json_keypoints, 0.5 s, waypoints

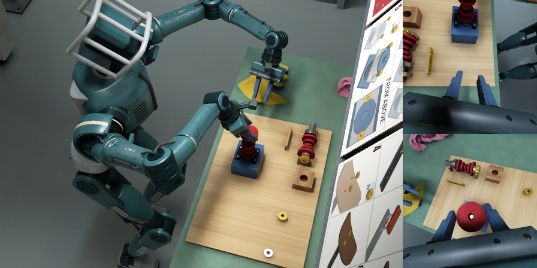R 487 -59 1064, 50 20 -85, 37 -93 0, 59. L 502 138 1003, -17 -52 -84, -95 32 0, 31. Base. Camera 558 -1147 2521, -13 58 -80, 99 16 -4
{"right": {"points": [427.0, -82.3, 1165.5, 472.1, -22.2, 1063.9, 501.3, -95.5, 1064.1]}, "left": {"points": [523.4, 200.1, 1103.8, 478.4, 146.1, 1003.3, 526.5, 129.9, 1003.3]}, "base": [0.0, 0.0, 0.000]}

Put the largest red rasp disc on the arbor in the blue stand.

{"right": {"points": [426.2, -83.4, 1143.2, 473.1, -27.8, 1041.7, 498.7, -92.1, 1041.9]}, "left": {"points": [523.1, 200.2, 1104.1, 478.1, 146.2, 1003.6, 526.2, 130.0, 1003.6]}}
